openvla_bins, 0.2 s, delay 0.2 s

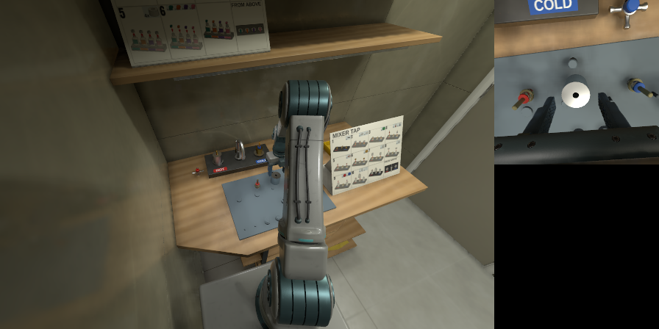R 142 34 926, 0 70 72, 96 -21 20, 62. Base. Head -17 46. Camera 772, 0 -70 -72

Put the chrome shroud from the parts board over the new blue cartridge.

128 133 134 128 128 128 145 128 128 128 128 128
